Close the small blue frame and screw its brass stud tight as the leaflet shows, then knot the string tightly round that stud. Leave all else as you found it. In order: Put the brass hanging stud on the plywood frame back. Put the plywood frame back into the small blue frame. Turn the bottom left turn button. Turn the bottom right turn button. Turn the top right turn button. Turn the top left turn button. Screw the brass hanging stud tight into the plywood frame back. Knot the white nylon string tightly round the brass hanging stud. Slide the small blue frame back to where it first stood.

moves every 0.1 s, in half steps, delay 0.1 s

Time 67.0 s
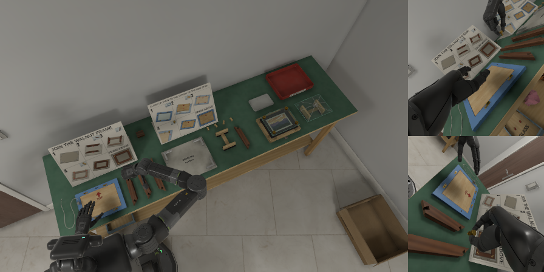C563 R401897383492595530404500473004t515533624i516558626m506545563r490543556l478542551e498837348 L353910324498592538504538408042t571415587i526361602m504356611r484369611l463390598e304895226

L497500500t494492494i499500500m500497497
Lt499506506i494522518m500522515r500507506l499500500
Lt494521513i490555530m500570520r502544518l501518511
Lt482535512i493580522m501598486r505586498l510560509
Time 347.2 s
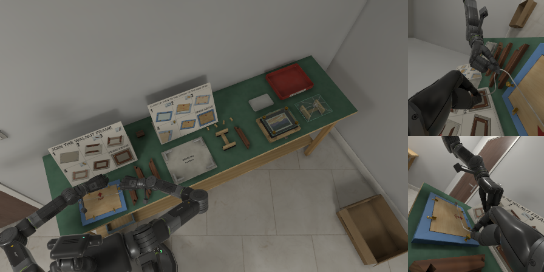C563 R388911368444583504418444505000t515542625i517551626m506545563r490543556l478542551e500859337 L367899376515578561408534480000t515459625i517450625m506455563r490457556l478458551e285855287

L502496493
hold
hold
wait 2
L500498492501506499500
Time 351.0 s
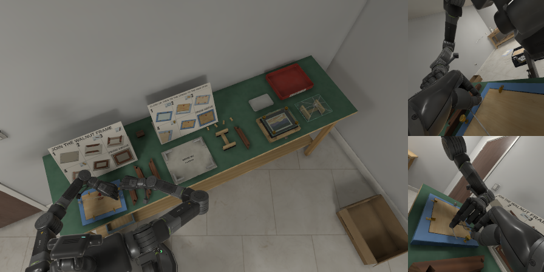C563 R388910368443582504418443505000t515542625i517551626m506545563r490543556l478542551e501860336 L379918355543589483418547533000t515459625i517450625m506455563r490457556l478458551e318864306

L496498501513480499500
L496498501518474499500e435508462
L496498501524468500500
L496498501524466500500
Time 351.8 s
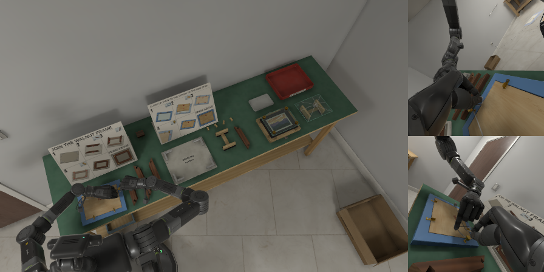C563 R388910368443582504418443505000t515542625i517551626m506545563r490543556l478542551e501860336 L378918359542588522409540513000t515459625i517450625m506455563r490457556l478458551e299868292

L496494504529470506500
L494492505531472507500
L494492505531472510500e468476486
L494492508528472510500
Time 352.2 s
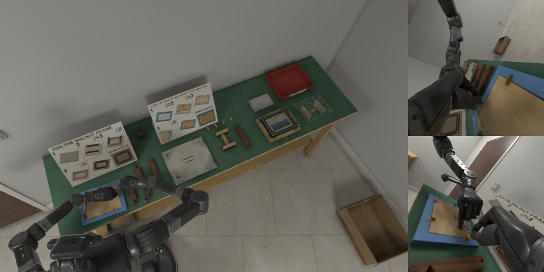C563 R388910368443582504418443505000t515542625i517551626m506545563r490543556l478542551e501860336 L377917361532583546406535502000t515459625i517450625m506455563r490457556l478458551e292869284

L497492506524476508500e477452513
L500492500518482505500e492486500
L501492499514484503500e504532475
L500494500513484505500e518572451
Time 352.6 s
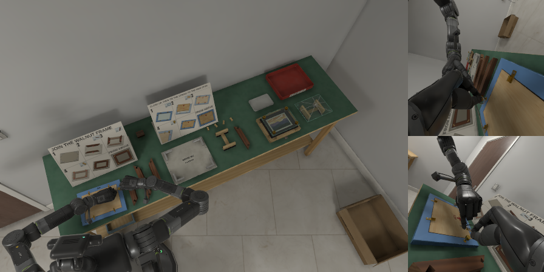C563 R388910368443582504418443505000t515542625i517551626m506545563r490543556l478542551e501860336 L376916363519576562405530492000t515459625i517450625m506455563r490457556l478458551e288864283

L497496503515478508500
L494496505519474509500
L494496505517476509500
L493496504514482506500
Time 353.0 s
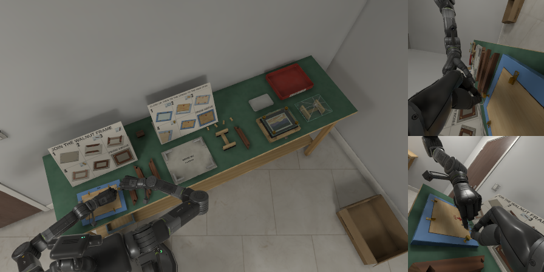C563 R388910368443582504418443505000t515542625i517551626m506545563r490543556l478542551e501860336 L375915364507570571406527482000t515459625i517450625m506455563r490457556l478458551e293879274

R499498499 L496496501508490503500
hold
hold
hold
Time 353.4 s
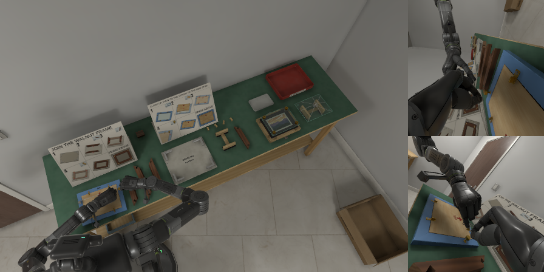C563 R388910368443582504418443505000t515542625i517551626m506545563r490543556l478542551e501860336 L375915365501567574406526477000t515459625i517450625m506455563r490457556l478458551e298886268

hold
R497500500500498497500 L499502499500498500500
R496504501499498496500 L499506499500496500500
R494510505495496494500 L497512500500494500500
R494516505493494493500 L497518500500492500500
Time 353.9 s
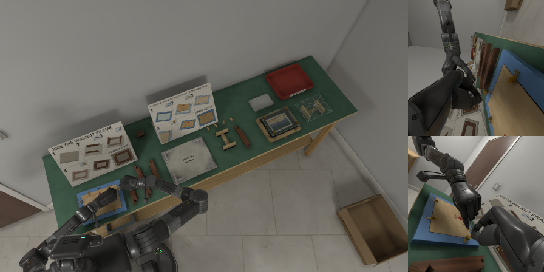C563 R388911368444583502417444505000t515542625i517551626m506545563r490543556l478542551e500859337 L375915365500567574407526476000t515459625i517450625m506455563r490457556l478458551e299887267

R493520507492492491500 L497522500500492500500
R493522507493494490500 L497522500500490500500
R494522505500498489500 L499518499501492501500
R494522503506502489500 L497516497501494501500
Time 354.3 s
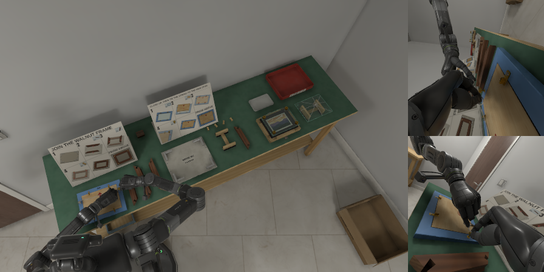C563 R387915370449586496414449504000t515542625i517551626m506545563r490543556l478542551e497860340 L374920365495567574408526470000t515459625i517450625m506455563r490457556l478458551e303891265

R497522500512506489500 L497512497504496502500
R496522498515508489500 L496508498504498502500
R497522500517508489500 L496506498504502502500
R496518501522508491500 L494504500504504502500
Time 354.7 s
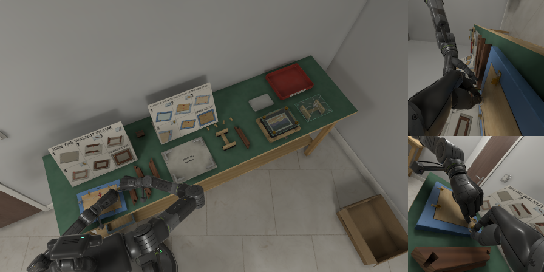C563 R387920370456589505411455504000t515542625i517551626m506545563r490543556l478542551e495858342 L374922365493566575409526469000t515459625i517450625m506455563r490457556l478458551e306894262

R494512505524510491500 L494504500504506504500
R491504508527510494500 L493502498503510506500
R491500514527508497500e470440550 L493500498503512506500
R492502512526506495500e469460537 L492500500503512506500t501487496i502511496
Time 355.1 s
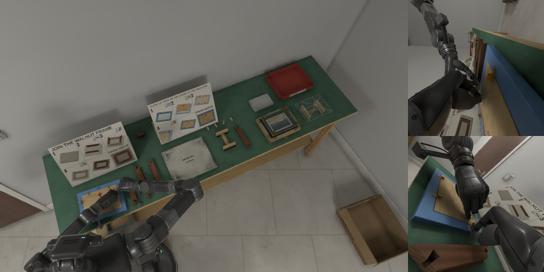C563 R385922373461589524409459502000t515542625i517551626m506545563r490543556l478542551e491848351 L373923365495564577406523475000t515459625i517450625m506455563r490457556l478458551e302890264

R494504508520506495500 L494498500501510504500
R497500506513504496500 L496498498500506503500t501491497i501508497
R499500501506502497500 L497498497t501492498i501507498m500500502r500500501l501501502
Lt501491498r500501502
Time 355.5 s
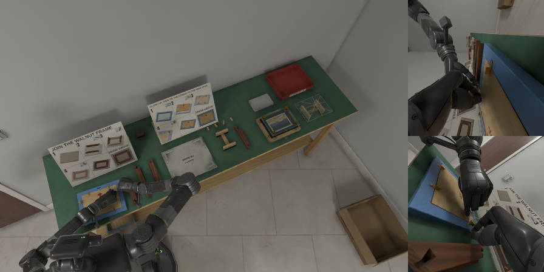C563 R385923375464587534408461501000t515542625i517551626m506545563r490543556l478542551e488845354 L372923366498563578404521480000t514459625i517450625m506455563r490457556l478458551e299887267

Lm500501503r500501502l500501502
Lr500501502
Ll500500501
L499498499500504500500
L499496499499508501500t501492497i501509497
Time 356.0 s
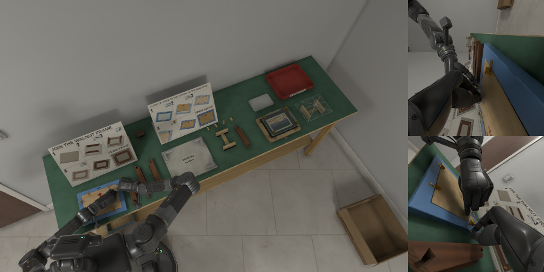C563 R385923375464587534408462500000t515542625i517551626m506545563r490543556l478542551e487844355 L372923366498563578404521480000t514458626i517448626m506456566r490459559l478459553e299887267

L499494499496516501500t501491497
L497494497493524498500i502510497
L497492497492528497500t501490497
L494494497489530497500t501488496i502511496m500499499r500499499l500500499
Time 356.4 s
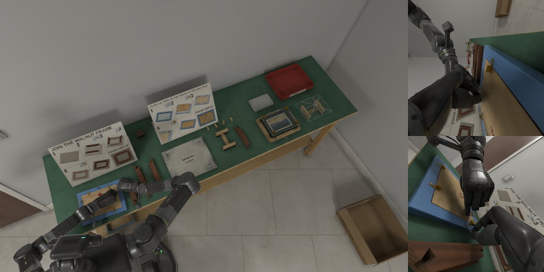C563 R385923375464587534408462500000t515542625i517551626m506545563r490543556l478542551e487844355 L373923365505565576403521489000t514458625i517449626m506456566r490459559l478459553e293879274

L493492498489528497500t501487496i502513495m500499498r500499498
L487492501490530498500t501486495i502514494m500499498l500499498
L487492501490534498500t501485495i502515494m500500498r500499498
L486492502489536500500e560376589
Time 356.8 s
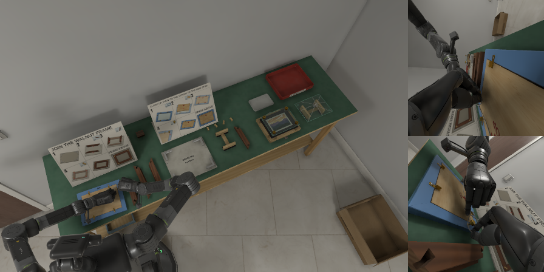C563 R385923375464587534408462501000t515542625i517551626m506545563r490543556l478542551e487844355 L373922365521569569403523506000t515458625i517449626m506455565r490458557l478459552e288850294

L489494500489536500500t502485495m500500499e560422562
L493496498489538500500e552456542
L494496497490536498500
L496494498490534498500e540494526
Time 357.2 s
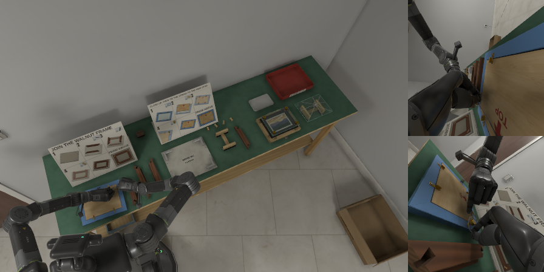C563 R385923375464587534408462500000t515542625i517551626m506545563r490543556l478542551e487844355 L371921365537573558407524528000t514458625i517448626m506455563r490457556l478458551e299832307

L496494498492532500500e530508518
R500496497 L497496500494526500500
L499496499497518500500
L497498497497508500500e507506502
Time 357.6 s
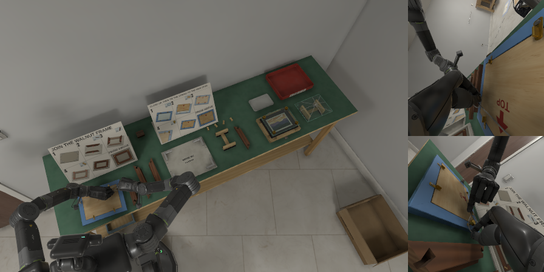C563 R385923375464587534408462501000t515542625i517551626m506545563r490543556l478542551e487844355 L371920365549576544416527547000t514458625i517448626m506455563r490457556l478458551e306833311

hold
hold
L500498497
hold
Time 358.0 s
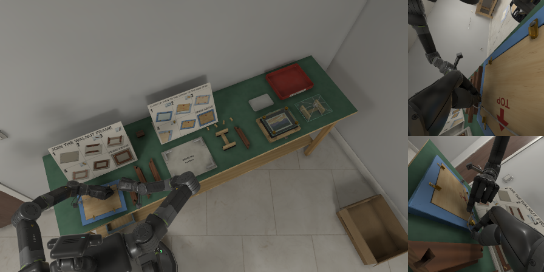C563 R385923375464587534408462500000t515542625i517551626m506545563r490543556l478542551e487844355 L370920365550576542417528548000t514458625i517448626m506455563r490457556l478458551e306833311

hold
L500498497504500499500
L500498497507498499500e484508488
L499498496514496498500
L497496494520494498500e457522471
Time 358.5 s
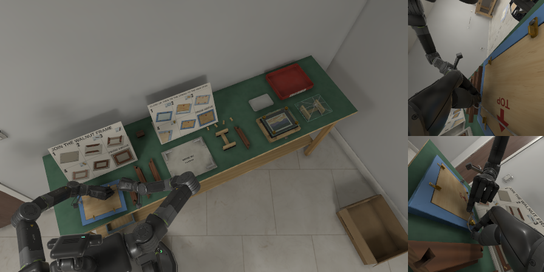C563 R385923375464587534408462501000t515542625i517551626m506545563r490543556l478542551e487844355 L371921365550575544417527549000t514458625i517448626m506455563r490457556l478458551e305834310

L499496493524492497500
L499496493524492497500
L499496493523492495500
L499498493521492497500
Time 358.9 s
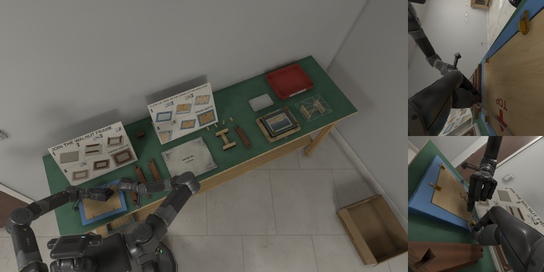C563 R385923375464587534408462501000t515542625i517551626m506545563r490543556l478542551e487844355 L370920365549567556415522548000t514458625i517448626m506455563r490457556l478458551e297838305

L499498496519494497500
L499498496511496498500
L499498496506498497500
hold
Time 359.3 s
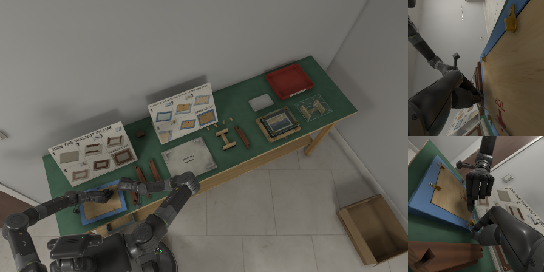C563 R385923375464587534408462500000t515542625i517551626m506545563r490543556l478542551e487844355 L370920365547559566413518547000t514458625i517448626m506455563r490457556l478458551e292842300

hold
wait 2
R499498499497500500500
R499498499493498501500
R497496500487494501500
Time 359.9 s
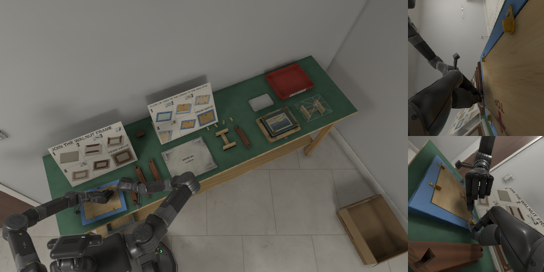C563 R385923375464587534408462501000t515542625i517551626m506545563r490543556l478542551e487844355 L370920364547558566413518546000t514458625i517448626m506455563r490457556l478458551e292843300

R499496501480490499500
R500496503475488499500 L499496499501500501500
R501498504472488499500
R504498504473490500500
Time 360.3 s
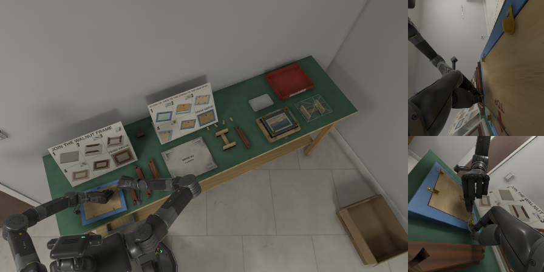C563 R384923375462590521408462500000t514542625i517551626m506545563r490543556l478542551e490849351 L370920364547558566413518546000t514458625i517448626m506455563r490457556l478458551e292843300

R500496503473490500500 L500498497
R497496503474490502500
R497496503474490502500
R499496501482492501500
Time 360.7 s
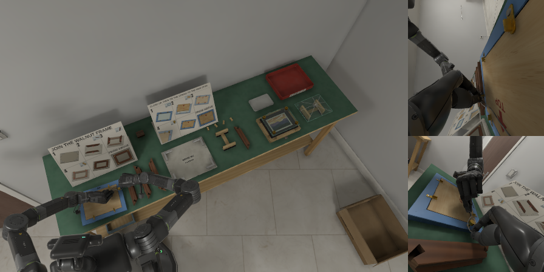C563 R385923376461592499408461501000t514542625i517551626m506545563r490543556l478542551e489858348 L370919365547558566413517546000t514458625i517448626m506455563r490457556l478458551e292843300

R499496499487494501500
R499496499494496500500 L500498497
hold
hold
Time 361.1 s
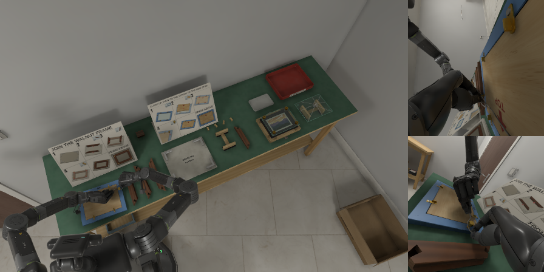C563 R385923376461592490408461500000t514542625i517551626m506545563r490543556l478542551e488859348 L370919365547558566413517546000t514458625i517448626m506455563r490457556l478458551e292843300

hold
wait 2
R499498499497500500500
R499498499492498500500
R499498499486494499500
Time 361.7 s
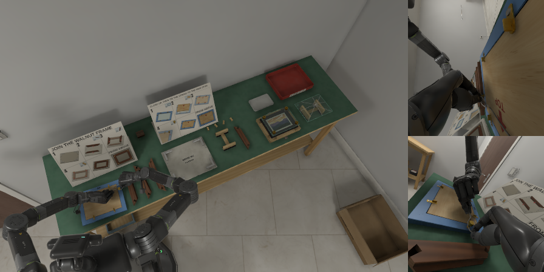C563 R385923376461592489408461500000t514542625i517551626m506545563r490543556l478542551e487859348 L370919365547558566413517547000t514458625i517448626m506455563r490457556l478458551e292843300

R499498499482492501500
R500498500479490501500
R501498499477490499500
R500498500477490499500
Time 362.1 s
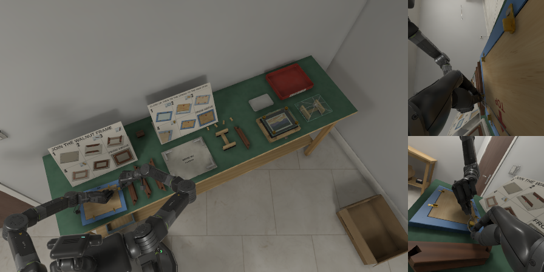C563 R385923375462590477408461500000t514542625i517551626m506545563r490543556l478542551e484861350 L370920365547558566413517546000t514458625i517448626m506455563r490457556l478458551e292843300

R499500499477490499500e471504513
R499498499483492499500
R500498497489494500500
R500498497494498500500
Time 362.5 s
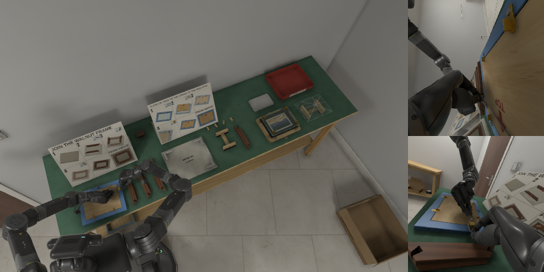C563 R385923375464585461408461500000t514542625i517551626m506545563r490543556l478542551e478862352 L370920365547558566413517546000t514458625i517448626m506455563r490457556l478458551e292843300

hold
hold
hold
hold
R499498499497500500500
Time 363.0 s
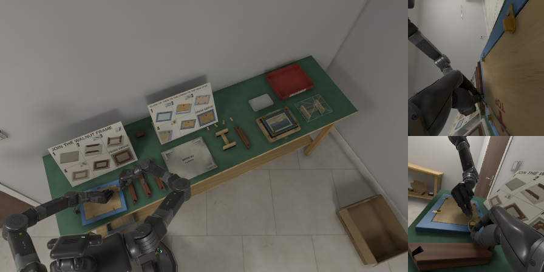C563 R385923375464584459408461500000t514542625i517551626m506545563r490543556l478542551e478862352 L370919365547558566413517547000t514458625i517448626m506455563r490457556l478458551e292843300

R499498499494498500500
R500498500490496501500 L500498497500496500500
R497498500487494501500 L500498497500492500500
R499498501486494499500 L502498496500484500500
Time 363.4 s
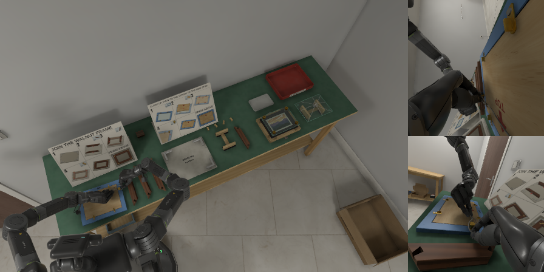C563 R385923375465581454408461501000t514542625i517551626m506545563r490543556l478542551e475863353 L370920365545558568412517544000t514458625i517448626m506455563r490457556l478458551e291843299

R499498499489494500500 L502498496500478500500
R500498497492496500500e483512499 L504496496501474499500
L504496496501472499500
L504496496501468499500
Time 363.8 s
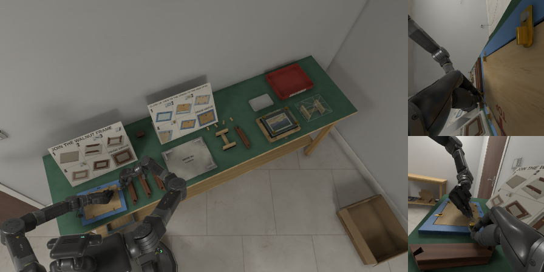C563 R385923375466578448408461500000t514542625i517551626m506545563r490543556l478542551e473865353 L371919365536558573407517532000t514458625i517449626m506455563r490457556l478458551e288846295

L504498496501466499500
L504498496501464499500
R499498499 L504496499503464500500
L504496499504464502500
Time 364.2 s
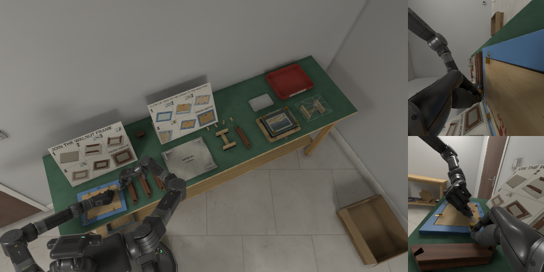C563 R385923375467578448408461500000t514542625i517551626m506545563r490543556l478542551e472865353 L371919365519558580402518510000t514458625i517449626m506455563r490457556l478458551e286859285

L504498499504464502500
L501500499504464502500
L503498500504466502500
L503498500504468502500
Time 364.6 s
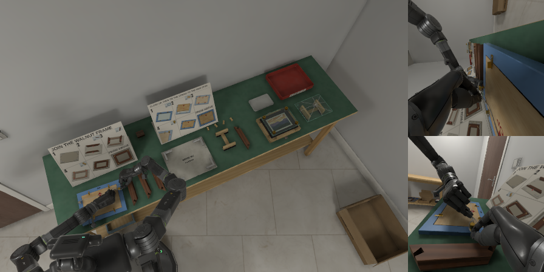C563 R385923375467578448408461500000t514542625i517551626m506545563r490543556l478542551e472865353 L371919365499556583402517487000t514458625i517449626m506455563r490457556l478458551e292879271

L503498500506472503500
L504498499504478502500
L504498499504484502500
L501498499
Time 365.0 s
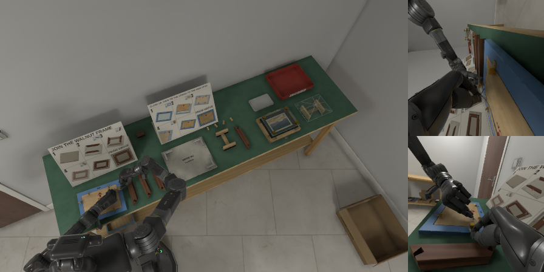C563 R385923375466578448408461500000t514542625i517551626m506545563r490543556l478542551e472865353 L371919366484555582406516471000t514458625i517449626m506455563r490457556l478458551e303892262

hold
R499498499 L497498497500498500500
hold
L500498497
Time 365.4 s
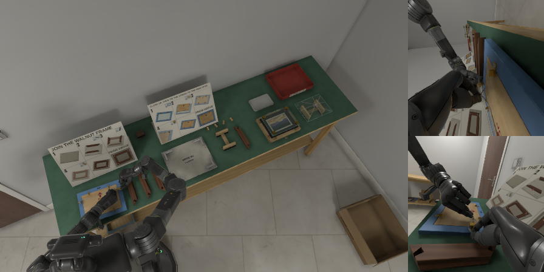C563 R385923375467578448408461500000t514542625i517551626m506545563r490543556l478542551e472865353 L371919366481554582407516468000t514458625i517449626m506455563r490457556l478458551e306894260

hold
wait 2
L499498499500506500500
L497498497500512500500
L496500496499520501500
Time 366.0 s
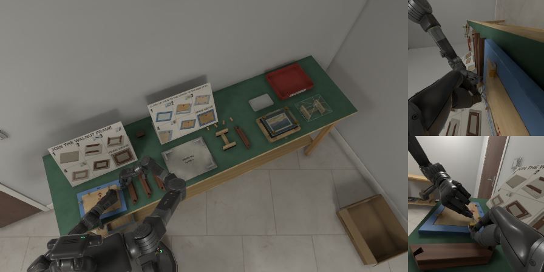C563 R385923375466578448408461500000t514542625i517551626m506545563r490543556l478542551e472865353 L371919366483554582406516470000t514458625i517449626m506455563r490457556l478458551e304893261

L496502496496528501500
L494500497496534501500
L494500497494536500500
L496502496494536500500
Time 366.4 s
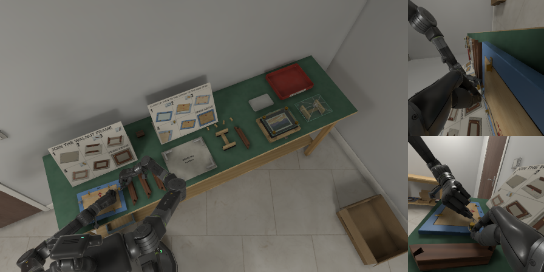C563 R385923375467578448408461500000t514542625i517551626m506545563r490543556l478542551e472865353 L371920365495555583402514485000t514458625i517449626m506455563r490457556l478458551e295884268

L494502497494536500500
L494504497496532501500
L496504498496530501500
L499506499496526501500
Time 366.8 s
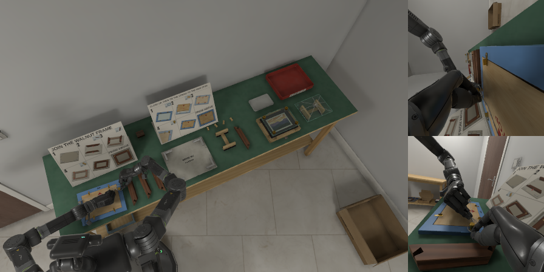C563 R385923375467578448408461500000t514542625i517551626m506545563r490543556l478542551e472865353 L371921365514558580401514507000t514458625i517449626m506455563r490457556l478458551e287864282

L497504500496524501500
L499504499497522503500
L499504499497520503500
L499502499497516503500
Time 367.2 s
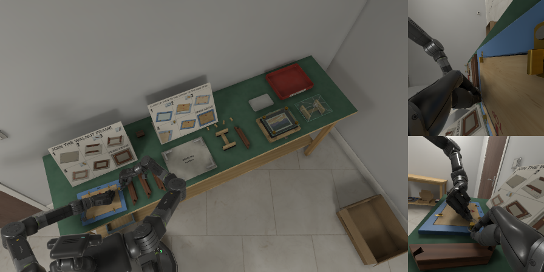C563 R385923375467578448408461500000t514542625i517551626m506545563r490543556l478542551e472865353 L371922365526560576404513523000t514458625i517449626m506455563r490457556l478458551e288850293

L500500497497512503500
hold
L499500496
hold
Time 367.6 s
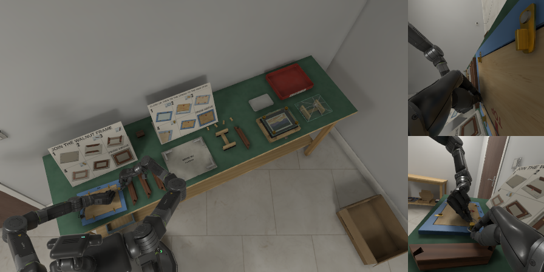C563 R385923375467578448408461500000t514542625i517551626m506545563r490543556l478542551e472865353 L372923365532561572406512531000t514458625i517449626m506455563r490457556l478458551e291845298

hold
L499498499
hold
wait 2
R500496497504502499500
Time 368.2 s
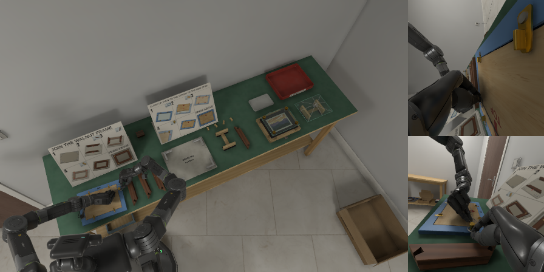C563 R385923375467578448408461500000t514542625i517551626m506545563r490543556l478542551e472865353 L371923365532562572406512531000t514458625i517449626m506455563r490457556l478458551e291845298

R499496496510504499500
R500496494520508501500
R500498492528510501500
R502496493533514500500
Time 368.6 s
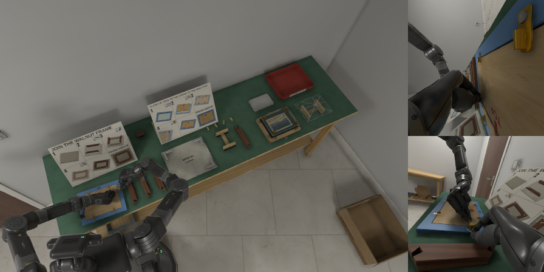C563 R385923375465583456408461500000t514542625i517551626m506545563r490543556l478542551e475864352 L371923365532562572406512531000t514458625i517449626m506455563r490457556l478458551e291845298

R500496492535514500500
R500496492535516500500
R499498490535516500500
R499498493535514500500
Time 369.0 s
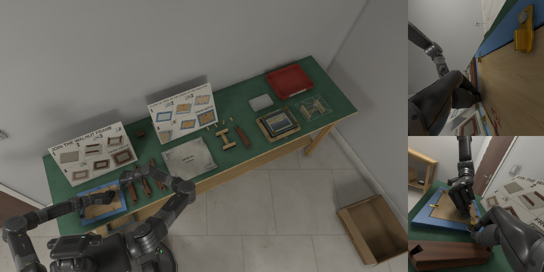C563 R385923375462590480408461500000t514542625i517551626m506545563r490543556l478542551e484862349 L371923365532562572406512531000t514458625i517449626m506455563r490457556l478458551e291845298

R497498494533514500500
R496496498527512500500
R494496500520508501500
R494496505514504501500 L500496500499498499500
